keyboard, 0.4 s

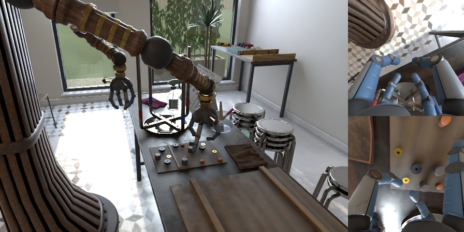R 156 644 1172, 0 100 0, -91 0 41, 30, tips 0 -25 163, 140 0 163, 0 25 163, -146 0 158. L -306 576 1464, 0 100 0, -51 0 86, 52, tips 0 36 179, 36 0 179, 0 -35 179, -36 0 179. Base. Camera 685, 0 40 92, 100 -1 0

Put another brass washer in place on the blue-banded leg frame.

R> f27 s1 x1
